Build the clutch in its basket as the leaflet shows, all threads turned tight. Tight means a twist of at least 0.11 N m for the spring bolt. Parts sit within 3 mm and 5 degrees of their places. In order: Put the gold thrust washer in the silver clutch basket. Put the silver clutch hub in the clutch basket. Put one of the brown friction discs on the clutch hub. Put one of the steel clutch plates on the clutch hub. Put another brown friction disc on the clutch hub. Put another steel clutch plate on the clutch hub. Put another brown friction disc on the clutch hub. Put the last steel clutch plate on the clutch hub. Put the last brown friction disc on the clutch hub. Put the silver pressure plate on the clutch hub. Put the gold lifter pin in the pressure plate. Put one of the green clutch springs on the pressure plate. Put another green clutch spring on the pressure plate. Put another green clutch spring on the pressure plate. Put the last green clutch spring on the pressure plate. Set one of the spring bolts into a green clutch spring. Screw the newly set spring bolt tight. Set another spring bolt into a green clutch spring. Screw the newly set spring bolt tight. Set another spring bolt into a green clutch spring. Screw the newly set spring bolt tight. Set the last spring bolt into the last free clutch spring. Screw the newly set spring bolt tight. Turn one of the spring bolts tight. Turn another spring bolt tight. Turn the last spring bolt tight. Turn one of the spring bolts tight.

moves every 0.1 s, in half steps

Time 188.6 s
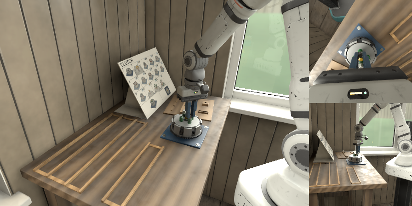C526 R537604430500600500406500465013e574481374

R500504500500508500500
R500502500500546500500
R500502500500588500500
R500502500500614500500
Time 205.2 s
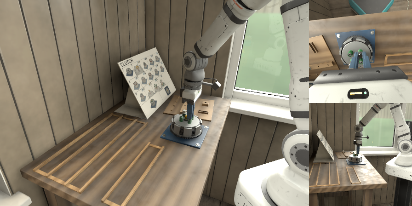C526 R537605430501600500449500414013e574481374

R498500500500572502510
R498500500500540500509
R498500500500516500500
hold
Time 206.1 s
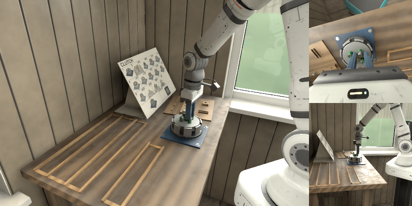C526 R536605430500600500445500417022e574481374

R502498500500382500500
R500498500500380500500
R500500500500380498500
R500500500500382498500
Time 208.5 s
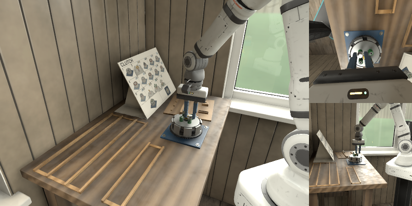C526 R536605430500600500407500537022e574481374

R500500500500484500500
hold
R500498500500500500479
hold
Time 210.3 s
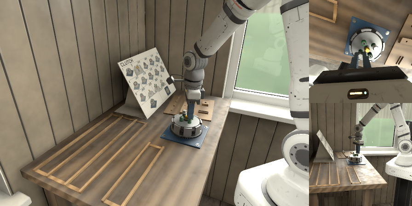C526 R536605430500600500515500599013e574481374

R500500500502618502500
R500500500500618500500
R500500500500620500500
R500500498500620500500
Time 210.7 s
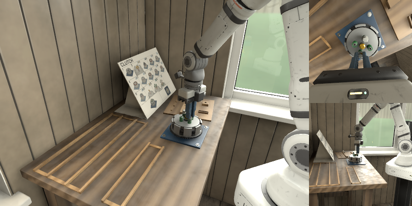C526 R536605430500600500583500555013e574481374

R500500498500618502500
R500500498500618502500
R500500498500620502500
R500500498500620500500
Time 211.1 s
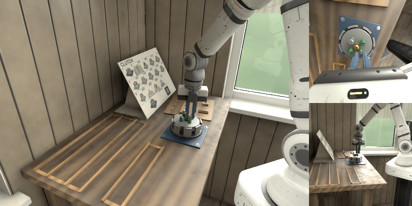C526 R537605430500600500597500475013e574481374

R498500498500618500500
R498500498500618502500
R498500498500620502500
R498500500500620502500
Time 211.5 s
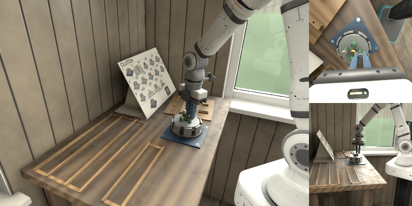C526 R537605430500600500546500411013e574481374

R498500500500618502500
R498500500500618502500
R498500500500620500500
R498500500500616500500
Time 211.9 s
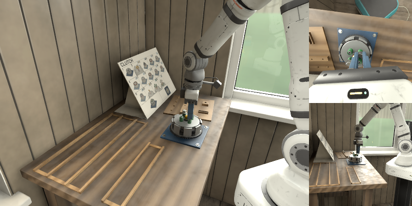C526 R537605430501600500466500406013e574481374

R498500500500596502500
R498500500502572502510
R498500500500542500509
R500500500500516500500
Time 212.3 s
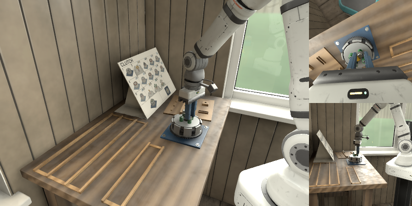C526 R536605430500600500429500430023e574481374

hold
hold
hold
hold
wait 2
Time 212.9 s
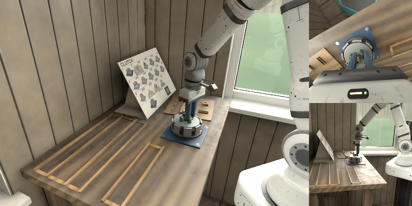C526 R537605430500600500429500430022e574481374

R500500500500456500500
R500500500500412500500
R500500500500388498500
R500500500500388498500
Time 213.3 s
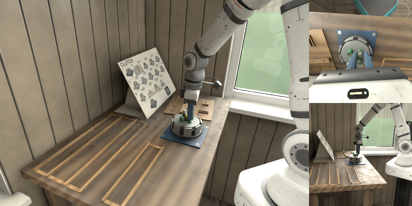C526 R537605430500600500480500402022e574481374

R498500500500388500500
R500500500500388500500
R500500500500386500500
R500500500500386498500
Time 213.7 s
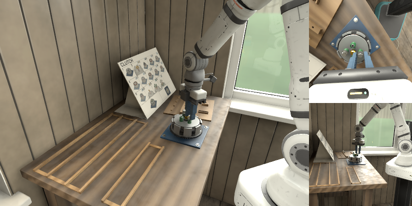C526 R536605430500600500556500417022e574481374

R500500500500388498500
R500500500500388500500
R500500500498388500500
R500500500498386498500
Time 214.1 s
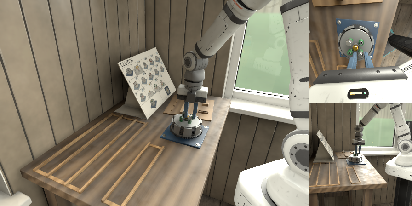C526 R536605430500600500596500472022e574481374

R500500500500386498500
R500498500500388500500
R500498500500388500500
R500500500500388500500
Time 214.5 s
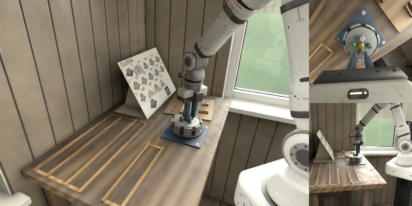C526 R536605430500600500582500557022e574481374

R500500500500386500500
R500500500500388500500
R500500500500388498500
R500500500500390498500
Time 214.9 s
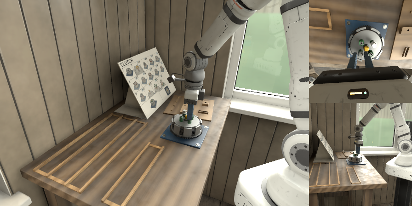C526 R536605430500600500517500599022e574481374

R500500500500406500500
R500500500500428500500
R500500500500460500500
hold
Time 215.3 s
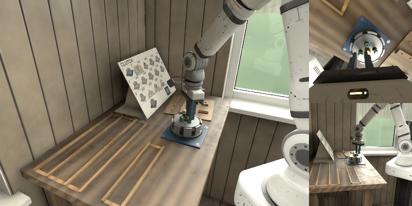C526 R536605430500600500475500597022e574481374

hold
R500500500500500500493
hold
hold
hold
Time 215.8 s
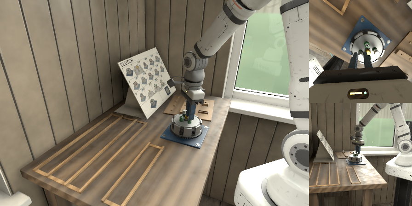C526 R536605430500600500474500597015e574481374

hold
R500506500
R500512500500500500486
hold
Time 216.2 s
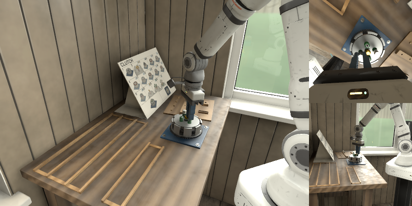C526 R536605430500600500474500597013e574481375

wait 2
R502518500
R502526500500508500500
R502528500500546500500
R502528500498590500500
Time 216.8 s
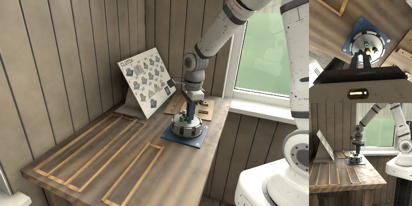C526 R536605430499600501486499599013e574481375

R502528500498614500500
R502528500498620500500
R500528498498620500500
R500528498498620500500
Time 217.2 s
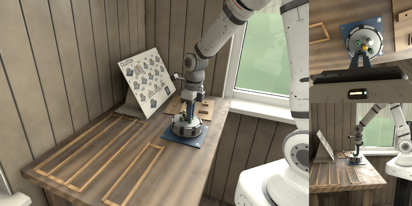C526 R536605430500600501562500579013e574481375

R500528498498620500500
R500528498498620500500
R500528498498620500500
R500528498498622500500
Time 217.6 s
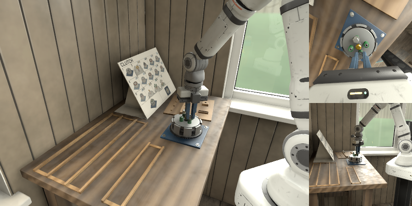C526 R537606430500600501600500507013e573481375

R498528498498622502500
R498528498498620502500
R498528498498620502500
R498528498498620500500
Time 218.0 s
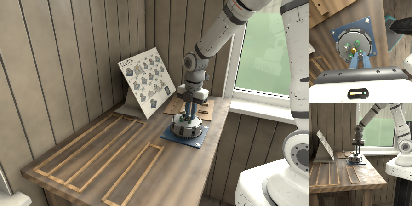C526 R537606430500600500572500431013e574481375

R498528498500620500500
R498528500500620502500
R498528500500622502500
R498528500498618502500
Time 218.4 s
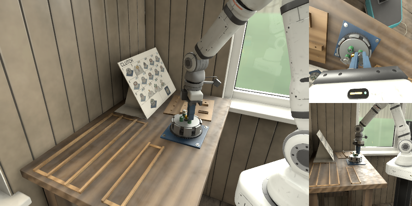C526 R537606430500600501498501400013e574481375

R498528500498598500500
R498528500500570500500
R498528500500540498500
hold
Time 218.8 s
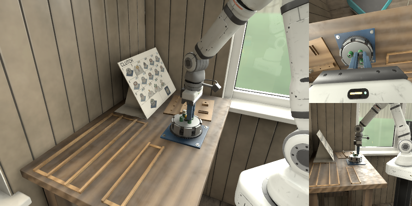C526 R537606430500600501452500412014e574481375

hold
hold
R498514500
R498500500498502500510
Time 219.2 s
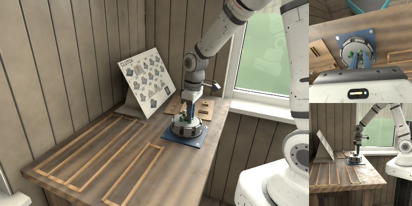C526 R537606430500600501449501414014e574481375

R498498500498502500503
hold
R500500500500500500500
hold
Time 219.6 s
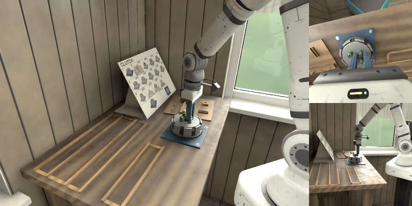C526 R536605430500600500448500415017e574481374

hold
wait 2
R500476502500498500500
R500452508500492500500
R505450540500466500500
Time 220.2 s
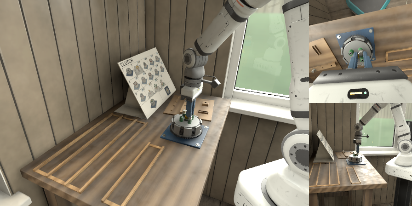C526 R536600431500600500450500413017e575480372

R511468573500436500500
R512492600500416500500
R513508604500408500503
R515516605500404500500
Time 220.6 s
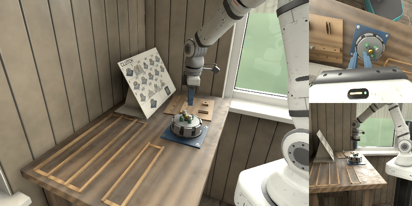C526 R538597448500600500500500400020e574483381

R514518609500404498500
R514518609502404498500
R512516606502404500500
R512516606500406500500
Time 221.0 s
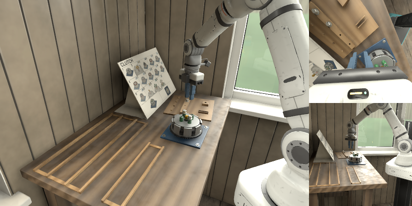C526 R541601470500600500563500422020e572492397

R514516607500406500503
R512518606500404500500
R512518606502404500500
R513526602502408498500
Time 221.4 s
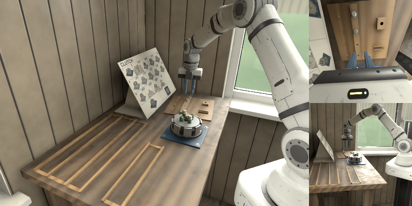C526 R544604492500600499598500478023e572505412

R513538594502418498500
R507552562500444500500
R502560531500472500500
R500544508
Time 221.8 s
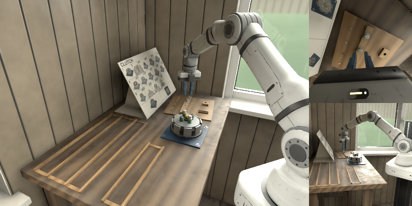C526 R545614505500600499598500519023e571519423

R500520500
R500504498
hold
hold
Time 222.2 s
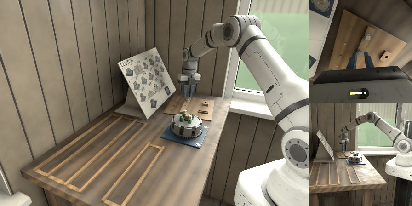C526 R545617505500600500598500520023e571520424

hold
R500500500
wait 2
R498510500
R498522500
R498526502
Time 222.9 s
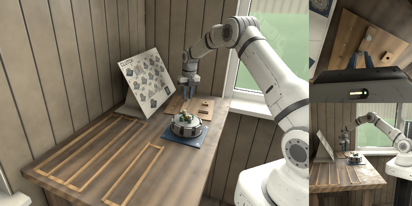C526 R545620505500600500598500520023e570521424

R500522502
R500512500
hold
R500500500502500500500
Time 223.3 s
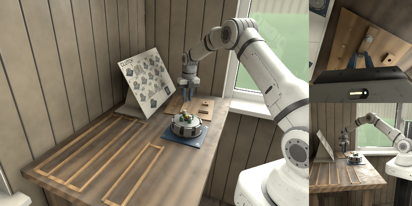C526 R545622506500600500598500520023e570522425

R500500500502500500477
hold
hold
hold
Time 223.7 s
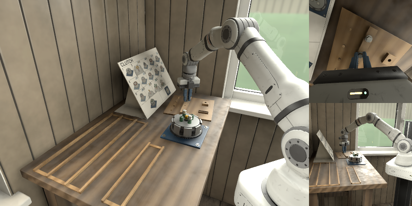C526 R545622506500600501598500520013e570522425

hold
hold
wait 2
R500474498500498500500
R500450492500490500500
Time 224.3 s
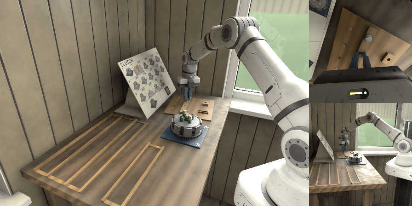C526 R545619506500600501598500521013e570521425

R497434471500462500500
R496438448498430500500
R494450434498410500500
R495464428500404500500
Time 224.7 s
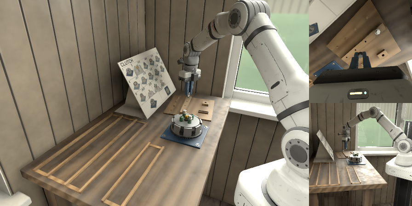C526 R544608495500600500576500565013e571510416

R495474428500402500500
R493474428500400498500
R493476428498400498500
R493476428498402498500
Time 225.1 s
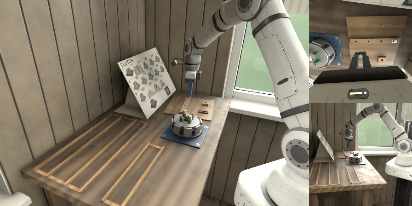C526 R543603480500600500517500599013e572498405

R495474428498402500500
R495474428500400500500
R495474428500400500500
R493474429500400500500
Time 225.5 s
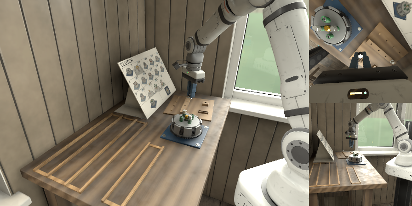C526 R542598467500600501457499590013e574490394

R493474428498402500500
R493476428498402498500
R493476428500400498500
R495476430500400500500
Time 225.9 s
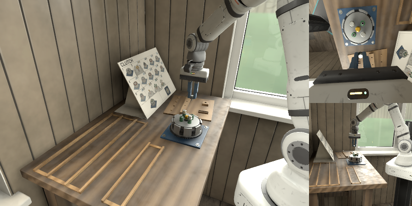C526 R541592451500600501406500533013e576483382

R495480428498402500500
R495490432498406500500
R496518448498428500500
R498542469500456500500
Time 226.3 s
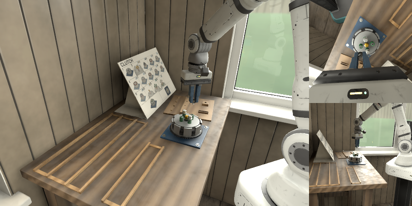C526 R540593439500600500403500476013e578479372

R498540487500480500500
R499520496
R500504500
hold
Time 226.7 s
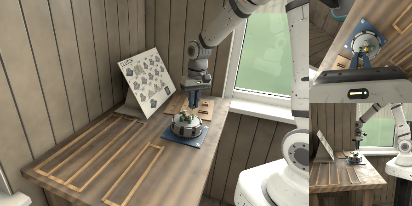C526 R540597438500600500404500471013e577480374

hold
R500500500
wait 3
R500514500
R502528498
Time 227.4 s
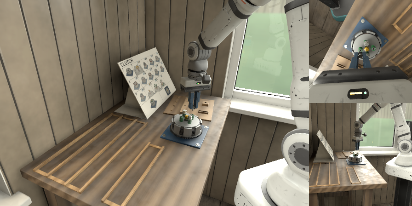C526 R540599438500600500404500471013e577480374

R502530498
R500518500
R500512500
R500512500
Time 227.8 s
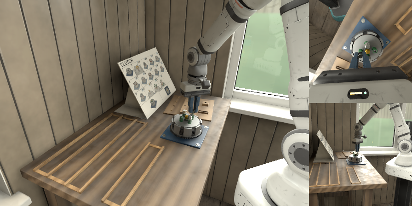C526 R540603438500600500404500471013e575481377

R500508500
hold
R500500500
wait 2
R500502500
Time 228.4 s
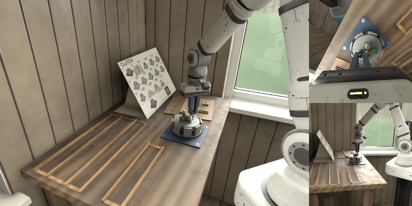C526 R540604438500600500404500471013e575482377

R500506500
R500506500
R500504500500508500500
R500504500500546500500
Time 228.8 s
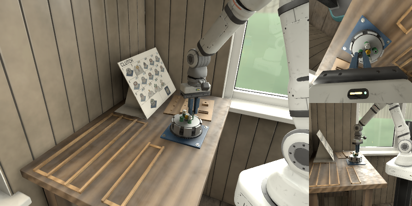C526 R540604438500600500403500476013e575482378

R500504500500588500500
R500504500500614500500
R500504500500620500500
R500504500500620500500
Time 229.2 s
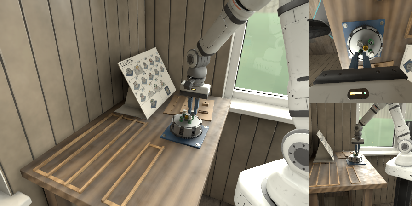C526 R540604438500600500414500550013e575482378

R500504500500620500500
R500504500500620502500
R500504500500620502500
R500504498500620500500
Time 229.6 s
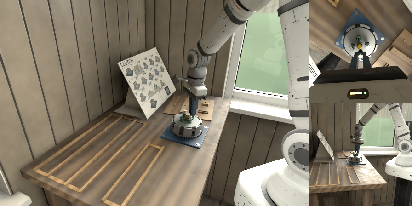C526 R540604438500600500479500598013e575482378

R500504498500622500500
R500504498500622500500
R500504498500620502500
R500504498498620502500
